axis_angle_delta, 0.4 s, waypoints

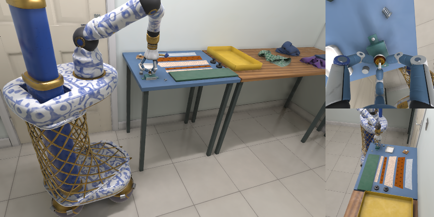R 438 -89 846, 0 0 -100, -99 -11 0, 31, tips 0 -24 133, 20 12 133, -20 12 133. Base. Camera -520 -862 1404, 69 47 -56, 61 -79 10

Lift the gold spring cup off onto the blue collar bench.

position: 0.0 0.0 -0.7; rotation: -0.43 -0.90 0.06 0.1; gripper: 3.1; thumb: 0.0 0.0 0.0; index: 0.0 0.0 0.0; middle: -0.1 0.0 0.0
base: 0.0 0.0 0.0
